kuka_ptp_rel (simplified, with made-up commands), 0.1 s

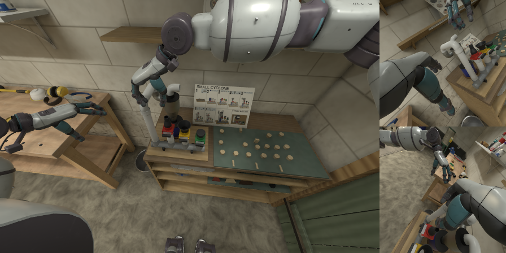R joints 114 22 -96 110 102 -47 -3, 501 197 442, 2 1 -100, 1 100 1, 53, tips 22 21 153, 30 94 154, 6 95 155. L joints -13 41 46 126 87 -69 -29, 444 482 335, 36 -20 -91, -79 45 -41, 119, tips 21 14 152, 30 -130 154, 6 -130 154. Torso joints 557. Base. Camera 122 9 754, 65 7 -75, 11 -99 0

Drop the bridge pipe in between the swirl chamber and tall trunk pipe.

R: PTP_REL {A1 0.37, A2 1.42, A3 0.04, A4 2.60, A5 -0.89, A6 0.13, A7 1.58}
R: GRIP(53.2)
